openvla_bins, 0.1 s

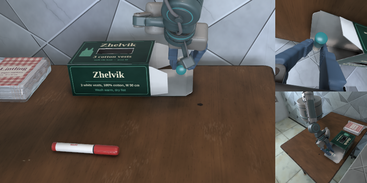R 98 -74 900, 5 40 92, -99 -7 8, 24. Camera 443, -8 -87 -48

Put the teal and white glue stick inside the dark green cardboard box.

127 127 131 135 131 136 28
